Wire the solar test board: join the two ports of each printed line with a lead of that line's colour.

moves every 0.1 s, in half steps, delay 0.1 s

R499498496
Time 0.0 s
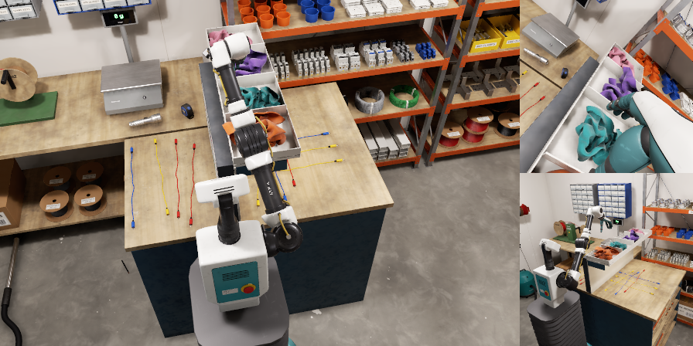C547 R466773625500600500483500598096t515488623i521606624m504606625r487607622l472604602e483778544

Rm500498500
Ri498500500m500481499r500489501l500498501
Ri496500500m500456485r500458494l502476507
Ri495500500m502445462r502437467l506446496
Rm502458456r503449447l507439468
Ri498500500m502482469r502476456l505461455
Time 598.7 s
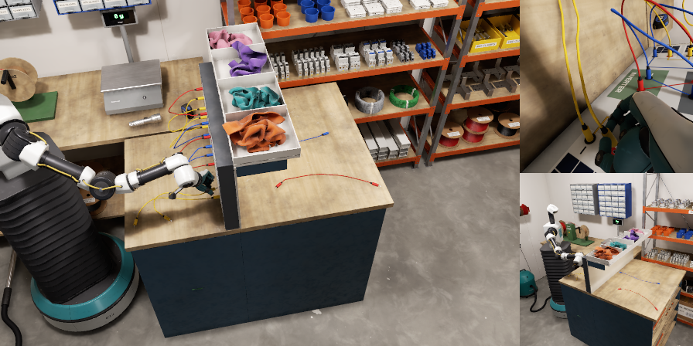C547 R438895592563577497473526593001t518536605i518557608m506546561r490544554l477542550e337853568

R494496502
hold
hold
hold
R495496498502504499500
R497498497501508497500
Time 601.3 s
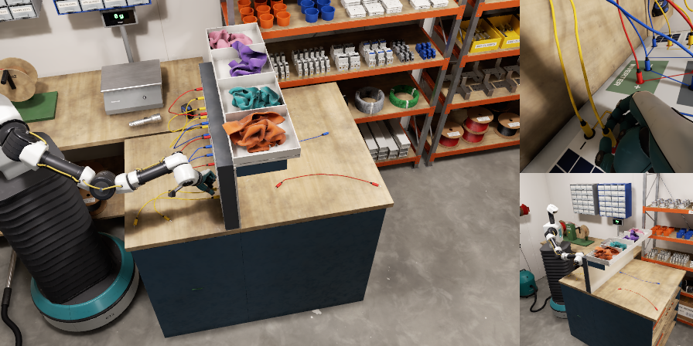C547 R440894592563577492480526595000t518536605i519557608m506546563r490543556l478542551e337854569

hold
hold
hold
hold
R499490504
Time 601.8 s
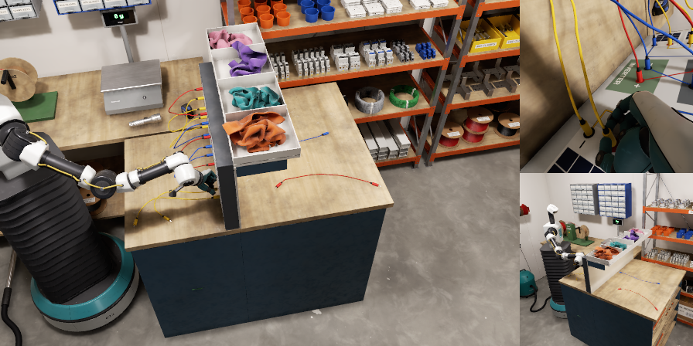C547 R440894592563577492481526595000t517536605i519557608m506546563r490543556l478542551e338853570

R502488506501502497500
R504488505
R506490504
hold
R504490505
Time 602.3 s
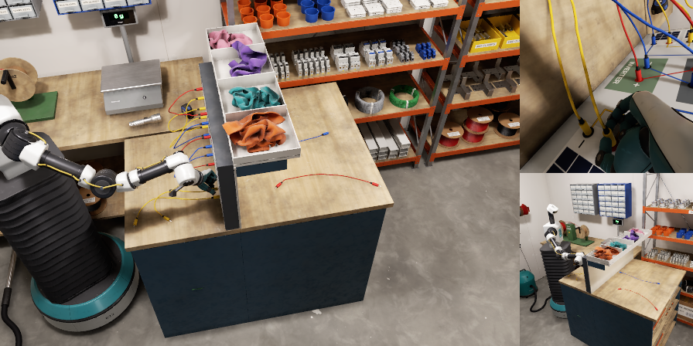C547 R441894592564577492481526595000t518536605i519557608m506546563r490543556l478542551e338853571

hold
R504490505500500500500
hold
hold
hold
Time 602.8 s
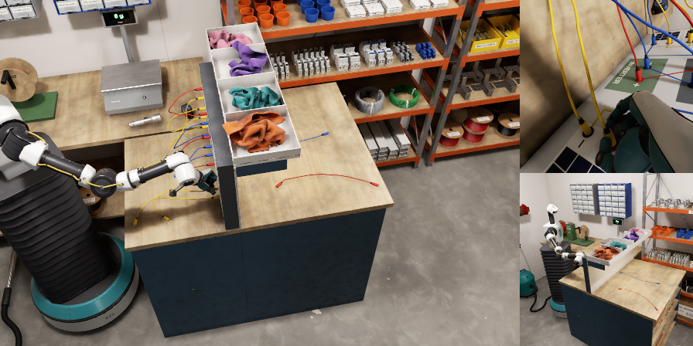C547 R441894592564577492481526595000t518536605i519557608m506546563r490543556l478542551e338852571

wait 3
R498494505t501512493i502487492
R493498505501500496500t499500500i500499500
R490498502504496482500t500498500i500502500
R485498499507492466500t500496501i499504500
R480498499507488455500t500494501i499506499m500499503r500499502l500500501
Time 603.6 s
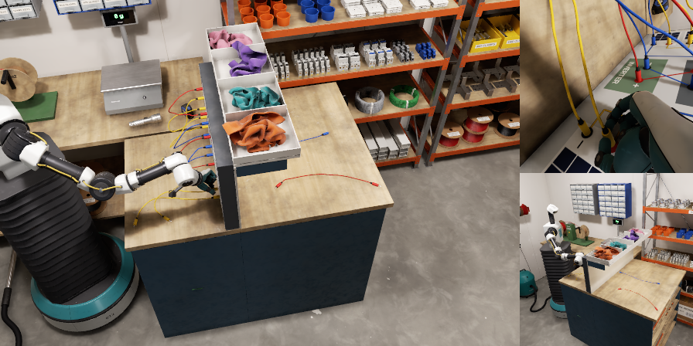C547 R441894592568573493482526595002t518535606i519558608m506546563r490543556l478542551e336856567

R478498499508488452500t500493501i499506499m500499506r500497503l501498504
R481496501509488454500t500497500i499504500r500498506
R483498500509488454500t500501500i499501500m500500506r500499504l501498505
R485498499509488454500t500502500m500499505r500500503l500500503
R487500498508488457500m500499505r500500502l500500503
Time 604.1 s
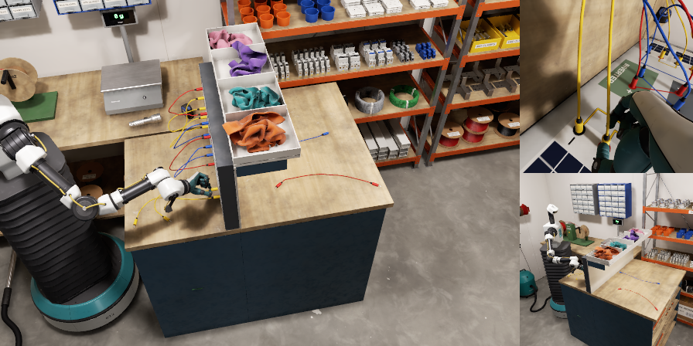C547 R437893592591540506483526595012t518528606i518565608m506544569r490540561l478540555e322861546

R491498499504494471500r500500502
R496496499502498489500r500500502
R497494503r500500502l501500501
Rr500500502
Rr500500502
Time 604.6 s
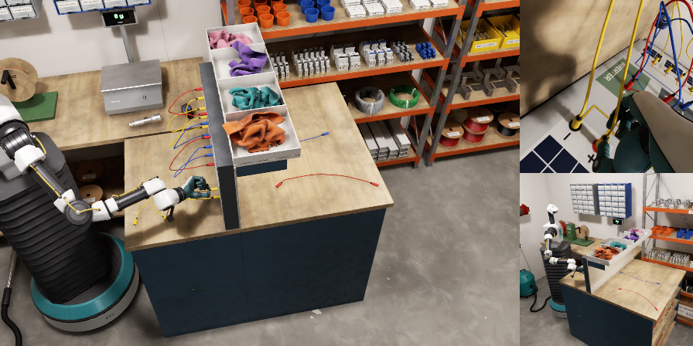C547 R436893592597520512483526595009t518530607i518565607m506543574r490540564l478540558e318860540

R497496503l500499501
Rt500505500i501495500
R499496504
R502496506
Ri500495500
hold
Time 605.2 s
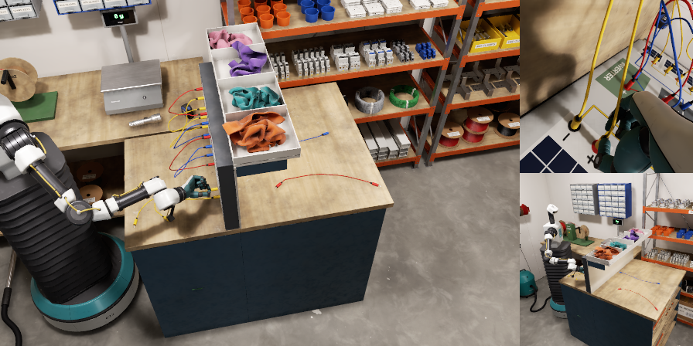C547 R437893593597520512483526595003t518534607i518560608m506543574r490540566l478539560e319861541

Rt500496500i500495501
Ri501495500
Ri501495500
R498494501t500502499i500499499
R498492501t500507497i500496497m500500498r500500498l501500498
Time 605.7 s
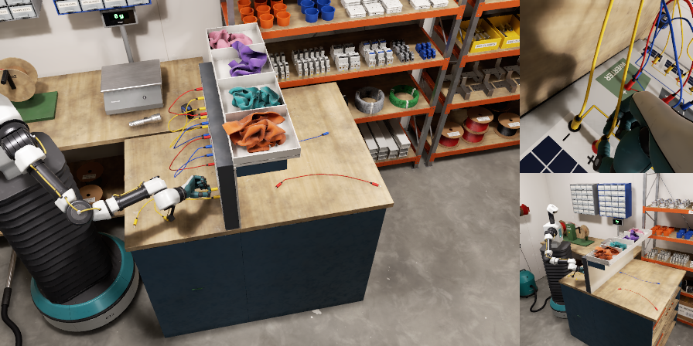C547 R437893593597520512483526595003t518531607i519554608m506543574r490540566l478539560e319861541

R503492501t501511495i501493494m500500497r500500497l501500497
R510492503t501513494i502489493m500500497
R516492503m500500497r500500497l501500497
R523492504m500500497r500500497
R525494506m500500497l501501498
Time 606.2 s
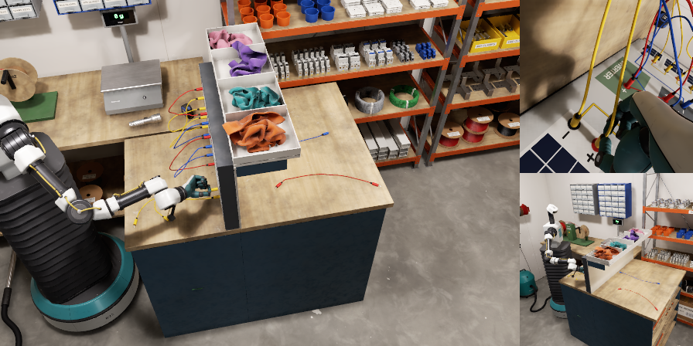C547 R438892592597521512483525595000t518535605i520554607m506543571r490540563l479539556e320861543

R531494508m500500497r500500497l500500498
R537494508
R541494508m500500497r500501497l500500498
R536500506
R536500506t502510497i501487496m500500497l500501498
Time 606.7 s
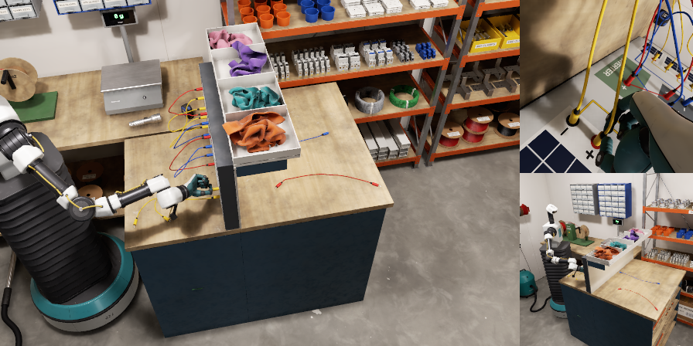C547 R440891593597521512483525595000t517536603i520556605m507544566r490540559l479539553e322861547

hold
Rm500501498r499501499l500501499
hold
hold
R514500503t501505499i501493499
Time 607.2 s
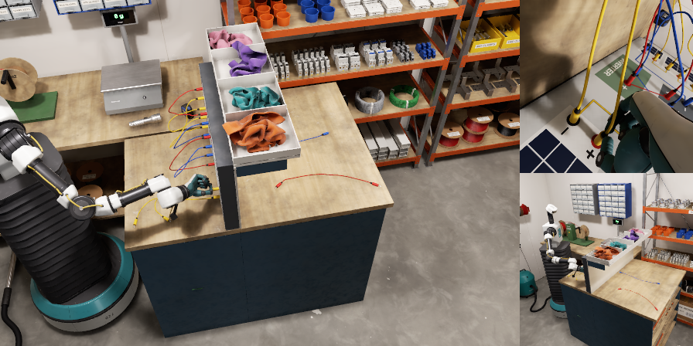C547 R440891593597521512482526595000t517536602i519556604m507544563r490542557l478541551e323862548

R497498503t500500501i500499500m500499501r501500500
R495498504t500498500i500502500
Rt500496501i500503500
R494492506501502502500
R491484505501506504500t501498501
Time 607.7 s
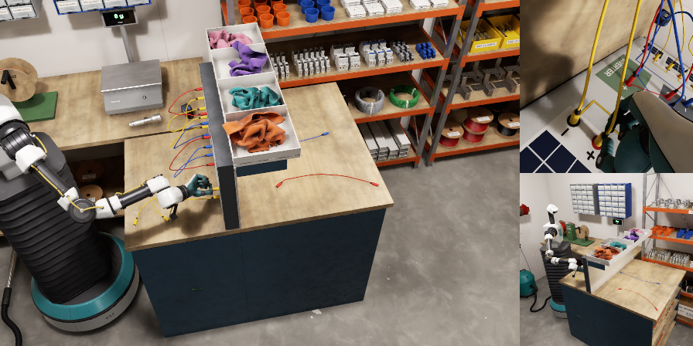C547 R440891593597521512483526595000t516535602i519556604m507544564r491542557l479541551e321861544

R490476502503510509500i499502500m500500501r499499501l500499501
R488468496505516515500t501499501i499503501m500500505r499500503l500500503
R495464485509522518500i499504502m500500506r500499503l500499503
R500464470509526520500t500498502m500500506r500499507l501499506
R507464444513532525500t500499502i499502502m500500506r500499505
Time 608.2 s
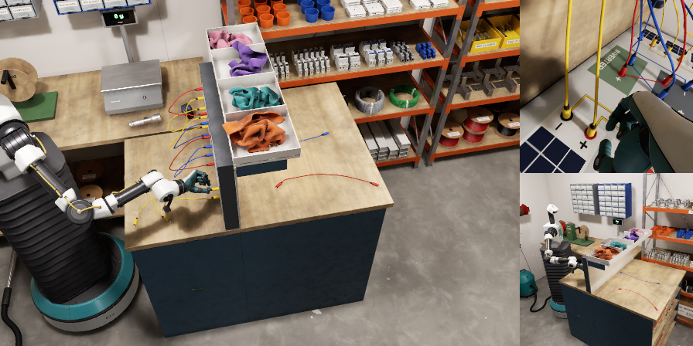C547 R438885590595532500493520598006t517532605i518561606m507543569r490541560l478540554e319860541

R509470420517538528500r500500504
R508480399518542527500t500499501r500500502l500500502
R501492385518544525500
R493502381516544522500r500500501
R487512381518542519500
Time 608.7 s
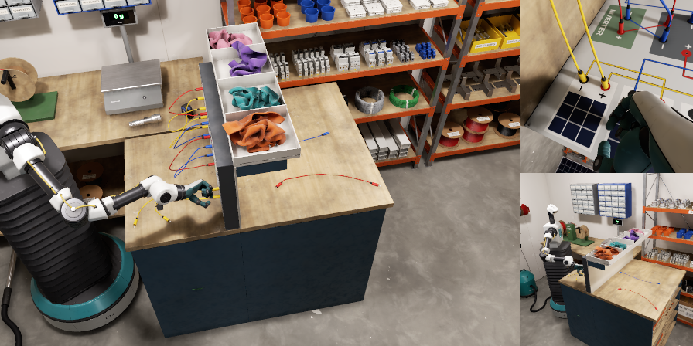C547 R440882565580555475525507597008t517530606i518563608m507543574r490540565l479539559e320849532

R485518382519540517500
R483524383518542515500
R482528387517544513500
R485532388519546510500
R493532392522548507500m500500501
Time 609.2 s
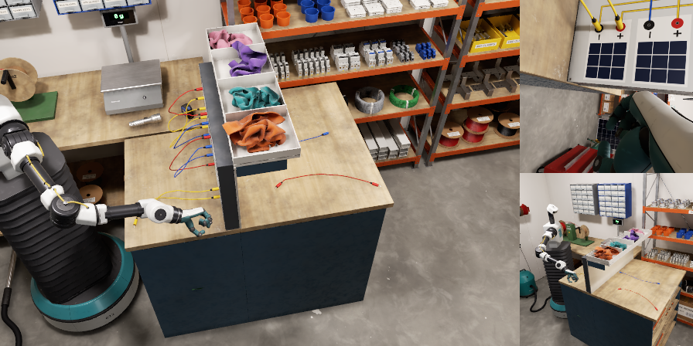C547 R436889533558570459559498581008t517530606i518563608m507543574r490540566l479539559e318834523

R499532398524552506500
R505524420523556504500
R509516448520552501500
R506508476516542498500
R502500495510528498500
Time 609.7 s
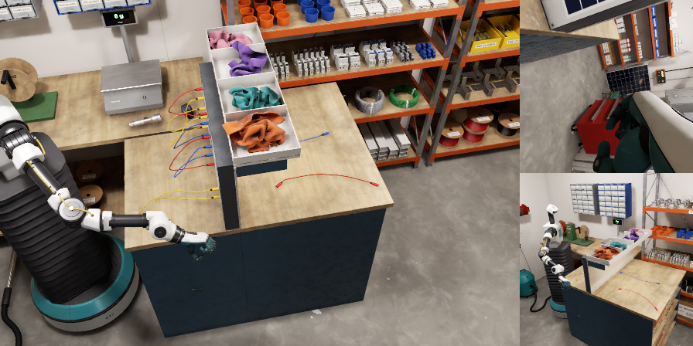C547 R437897511535581453588488545008t517530606i518563608m507543574r490540566l479539559e320845530

R499494503504514499500
R497494503
hold
hold
hold
hold
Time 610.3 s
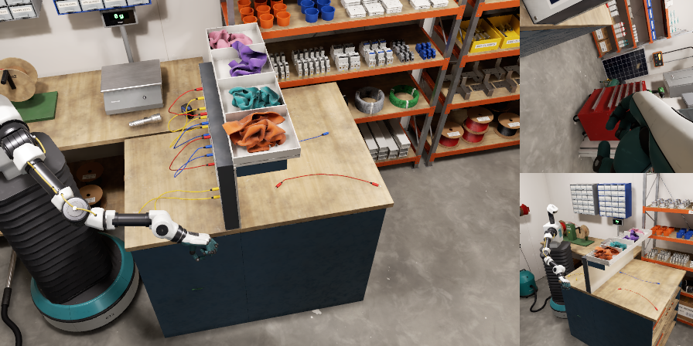C547 R438897510531583453592486536008t517530606i518563608m507543574r490540566l479539559e321849534

R496494506
hold
hold
R495496504
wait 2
B499499501
B498497502
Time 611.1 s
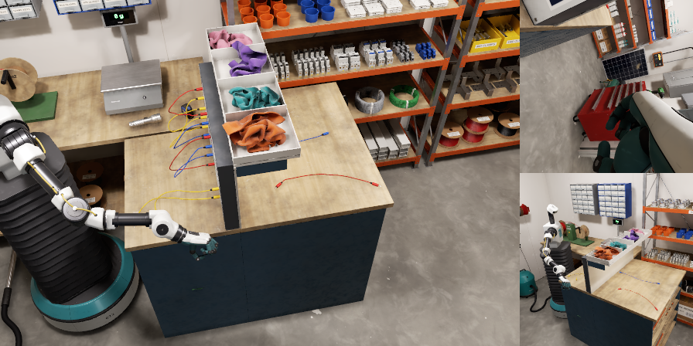C547 R438897511531583453592486537008t517530606i518563608m507543574r490540566l479539559e321849534

B496495503
B494493504
B493491506
B491488507
B490486508
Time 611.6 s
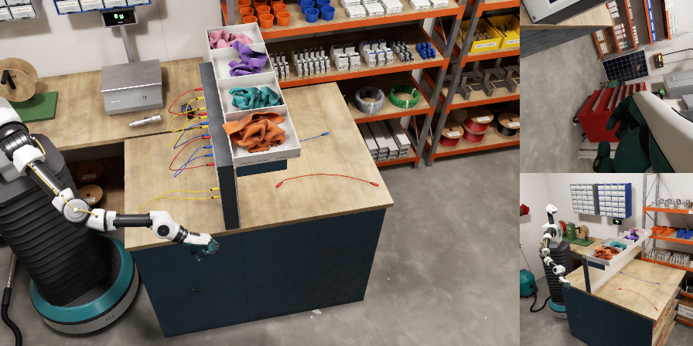C547 R439897510532583453592486538008t517530606i518563608m507543574r490540566l479539559e323849531

B488485509
B487483511
B485481512
B484479513
B482477514
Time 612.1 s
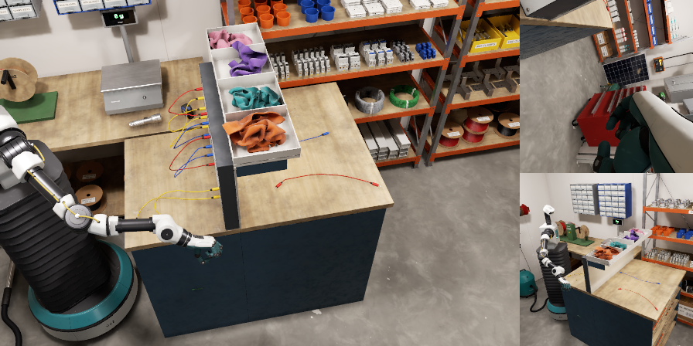C547 R443897507533583455590486541008t517530606i518563608m507543574r490540566l479539559e326849524

B481475515
B480474516
B479473517
B478471518
B477470518
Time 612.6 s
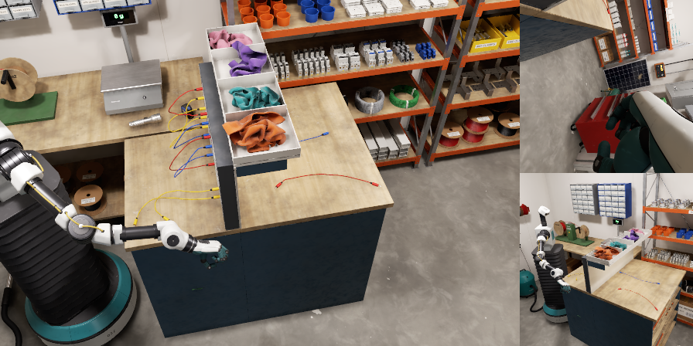C547 R449897502536583457588486546008t517530606i518563608m507543574r490540566l479539559e331849513

B477469519
B476468520
B475467520
B474466520
B474466521
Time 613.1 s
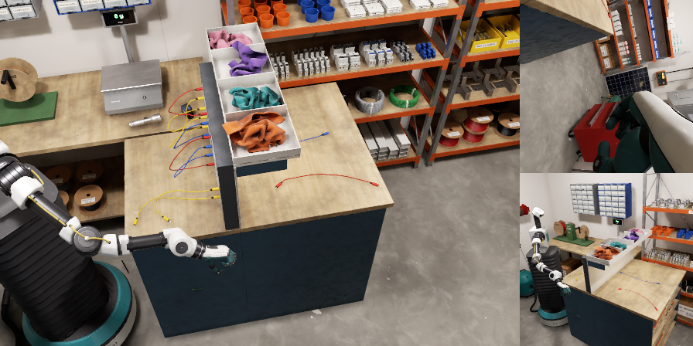C547 R458897497539583459584486552008t517530606i518563608m507543574r490540566l479539559e339849499

B474465522
B473464522
B473464522
B473465522
B473464522
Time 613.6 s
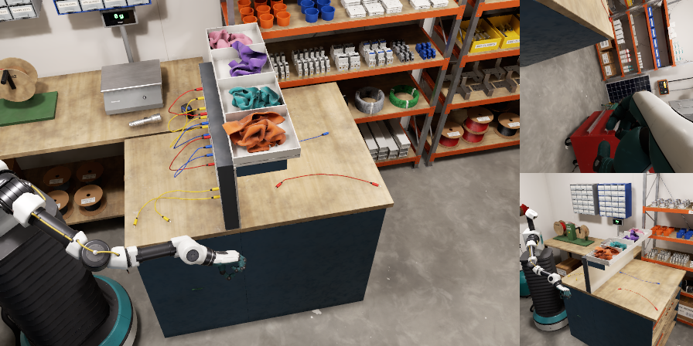C547 R468897491542583462580486559008t517530606i518563608m507543574r490540566l479539559e349849484

B473464522
B473464521
B473465521
B474466521
B475467521
